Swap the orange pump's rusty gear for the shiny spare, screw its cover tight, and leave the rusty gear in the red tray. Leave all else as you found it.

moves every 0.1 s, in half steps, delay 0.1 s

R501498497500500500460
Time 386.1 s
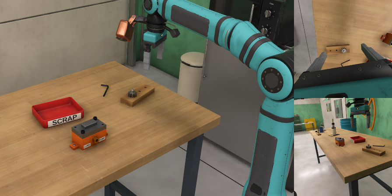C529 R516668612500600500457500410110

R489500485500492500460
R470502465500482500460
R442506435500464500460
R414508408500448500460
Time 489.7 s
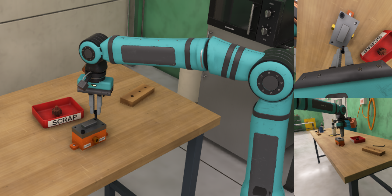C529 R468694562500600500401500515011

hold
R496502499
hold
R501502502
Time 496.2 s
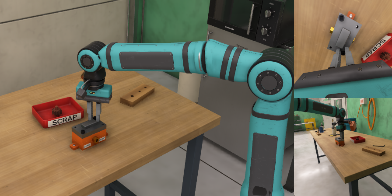C529 R467700559500600500401500515014

R526496548
R513496555
R499498536
R486496488
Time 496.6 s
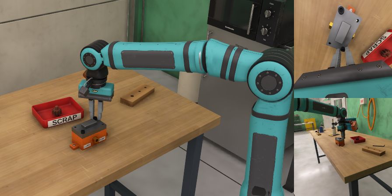C529 R468700564499600500401499515014

R480498450
R491498444
R505498463
R518498511
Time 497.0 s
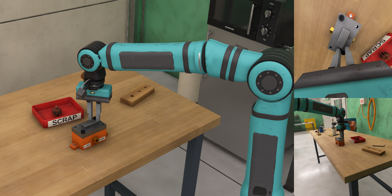C529 R467700559500600500401500515014

R525498547
R513498555
R499498536
R484498490
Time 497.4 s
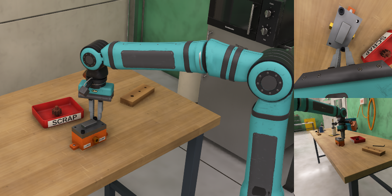C529 R468700564499600500401499515014

R481498452
R491498444
R504498461
R517498507
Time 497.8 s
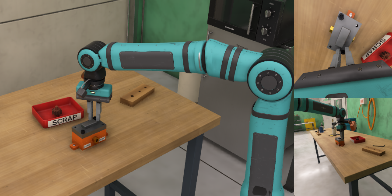C529 R467700560500600500401500515014

R523498547
R517494555
R511492543
R506490525
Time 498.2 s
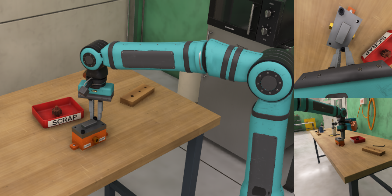C529 R468700564499600500401499515015

hold
hold
R500498500
hold
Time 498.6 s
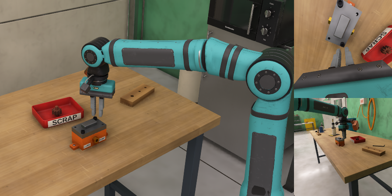C529 R469699566500600500401500516013

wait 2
R501474504500488500510
R502450514500472500500
R504438545500438500500
R506444578500408500500
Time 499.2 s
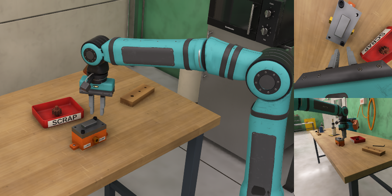C529 R469696567500600500401500510023

R504460606500386500500
R505476622500376500500
R506486626501372502500
R509494627501372502500
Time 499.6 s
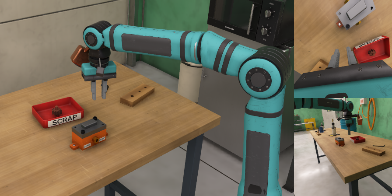C529 R469689581500600500410500457023

R509496627501372502500
R507498630502372499500
R507498630502370499500
R507498630502370499500
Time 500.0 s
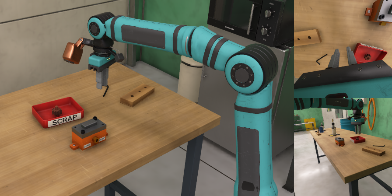C529 R470688602499600499460499408023

R507498628500370500500
R507502628500370500500
R505508630500368500500
R507520628500368500500
